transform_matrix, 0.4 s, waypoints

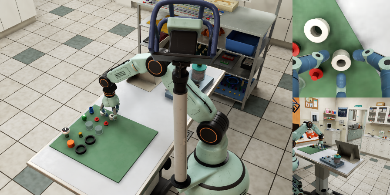R 474 286 35, 0 -1 -100, -55 -84 1, 46, tips 0 -31 146, 27 15 147, -27 16 146. Base. Camera -721 733 1225, 67 -37 -64, -49 -87 0
matrix: 0.835 -0.550 -0.005 0.474 -0.550 -0.835 -0.008 0.286 0.000 0.009 -1.000 0.035; gripper: 0.046; thumb: 0.000 -0.031 0.146; index: 0.027 0.015 0.147; middle: -0.027 0.016 0.146
base: 0.000 0.000 0.000

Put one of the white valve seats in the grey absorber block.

matrix: 0.835 -0.550 -0.003 0.474 -0.550 -0.835 -0.006 0.286 0.001 0.007 -1.000 0.034; gripper: 0.037; thumb: 0.000 -0.027 0.146; index: 0.023 0.013 0.147; middle: -0.023 0.014 0.146
